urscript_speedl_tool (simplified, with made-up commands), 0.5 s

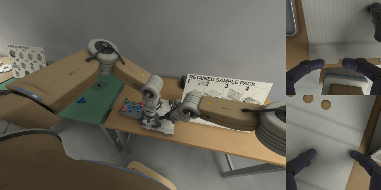R 162 554 333, -3 91 42, 100 -1 7, 62, tips 0 -40 146, 0 39 146. L 36 542 269, -1 100 -4, 97 0 -24, 29, tips 0 22 130, 0 -23 131. Base. Camera 572, 0 71 70, 100 0 0

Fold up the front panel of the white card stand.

right: speedl(in_tool([0.000, 0.000, 0.000, 0.00, 0.00, 0.00]), a=5)
right: rq_move(131)
right: set_thumb([0.000, 0.001, 0.002])
right: set_index([0.000, 0.000, 0.000])
left: speedl(in_tool([-0.021, -0.002, 0.011, 0.01, 0.39, 0.00]), a=5)
left: rq_move(198)
left: set_thumb([0.000, 0.000, 0.000])
left: set_index([0.000, 0.000, 0.000])
set_base([0.000, 0.000, 0.000])
